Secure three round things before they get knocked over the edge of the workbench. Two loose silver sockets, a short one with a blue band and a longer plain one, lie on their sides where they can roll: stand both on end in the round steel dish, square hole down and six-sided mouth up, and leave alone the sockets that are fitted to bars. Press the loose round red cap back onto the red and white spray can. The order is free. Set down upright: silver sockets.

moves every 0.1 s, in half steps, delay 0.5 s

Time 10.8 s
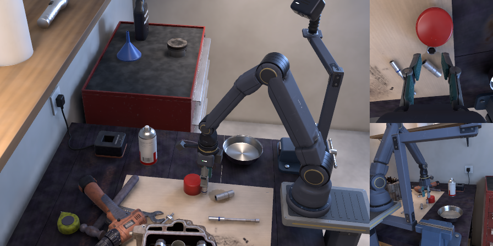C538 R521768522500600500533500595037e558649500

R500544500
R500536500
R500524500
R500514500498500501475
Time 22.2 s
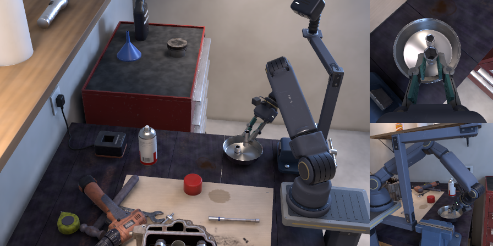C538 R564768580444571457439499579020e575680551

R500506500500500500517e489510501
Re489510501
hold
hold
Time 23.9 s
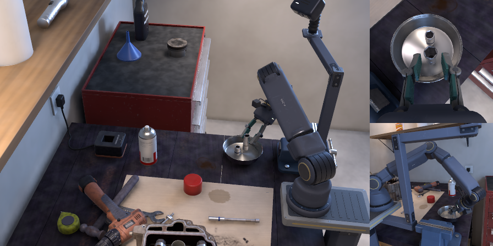C538 R565769581444571456438500579037e569685551

R433494431518480482540
R433498431519480484540e447458408
R434500433519480485537
R433502431519480485500
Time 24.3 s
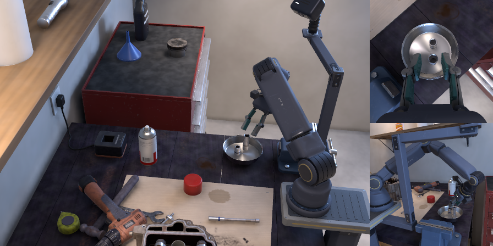C538 R561758576456579458430500572040e561674541

R431504432519480485500
R431506432520480487500
R431506432520480487500e480486409
R432508434521480489500e480494409
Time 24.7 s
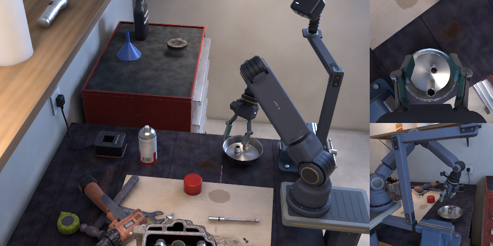C538 R548758562471589464421500562068e552666525

R432512434522482491500
R432516434522482491500
R435520437522480491500
R449524450519484493500
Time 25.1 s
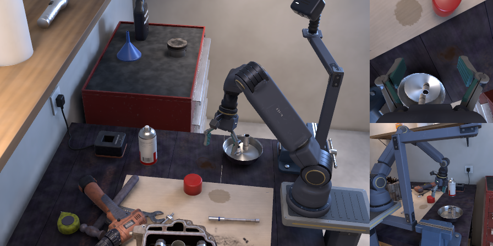C538 R530759545488597477412501547092e545658500

R467524467514488497500
R483516484
hold
R500500500500500500500
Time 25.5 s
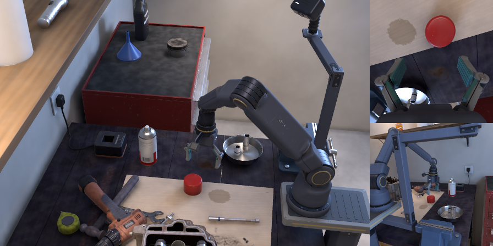C538 R517762532497600491407501536092e542658485

hold
R500504500500500500490
R501526502e483516502
R501548502e472528508
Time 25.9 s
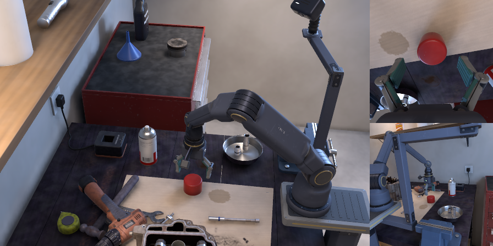C538 R511766526500600500404500529092e539662476

R501552502
R500544500
R500530500
R500518500500500500476
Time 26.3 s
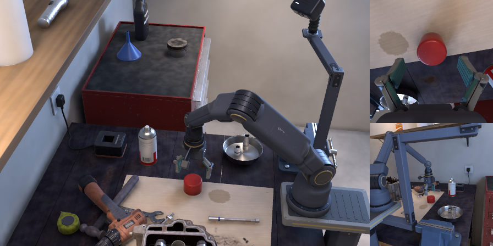C538 R511768526500600500404500529092e538663476

R500510500
hold
R500502500
hold
